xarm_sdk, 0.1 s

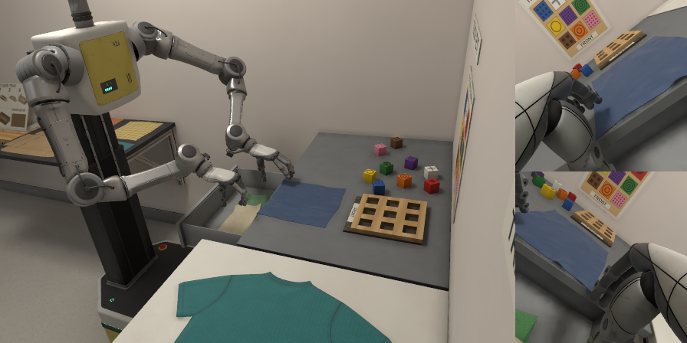R 592 -54 826, 29 1 -96, 96 3 29, 54, tips 9 -10 133, 25 60 135, 7 60 136, -11 86 131. L 643 162 804, 32 -2 -95, -95 4 -32, 104, tips 9 10 133, 25 -112 135, 7 -113 135, -12 -113 131. Base. Camera 1180 -1021 1528, -41 78 -47, 91 41 -11
right.set_servo_cartesian([591.9, -53.9, 825.9, 163.0, -0.2, 91.9])
right.set_gripper_position(441)
right.move_thumb(8.7, -10.1, 133.0)
right.move_index(24.8, 59.8, 135.3)
right.move_middle(6.7, 59.9, 135.5)
right.move_ring(-11.3, 85.9, 131.1)
left.set_servo_cartesian([643.2, 162.2, 803.9, -161.3, -0.2, -92.3])
left.set_gripper_position(850)
left.move_thumb(8.8, 9.9, 133.1)
left.move_index(24.9, -112.4, 134.8)
left.move_middle(6.5, -112.9, 135.0)
left.move_ring(-11.7, -113.2, 131.3)
base.move(0.0, 0.0, 0.0)

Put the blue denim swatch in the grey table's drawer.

right.set_servo_cartesian([616.3, -47.4, 826.4, 158.0, 0.0, 91.9])
right.set_gripper_position(445)
right.move_thumb(9.0, -10.2, 132.9)
right.move_index(24.9, 60.1, 135.4)
right.move_middle(6.0, 59.9, 135.0)
right.move_ring(-11.3, 86.0, 131.2)
left.set_servo_cartesian([654.5, 163.6, 804.2, -156.9, 0.0, -92.3])
left.move_thumb(8.7, 9.8, 133.2)
left.move_index(24.9, -112.6, 134.8)
left.move_middle(6.5, -113.1, 134.9)
left.move_ring(-11.6, -113.3, 131.2)
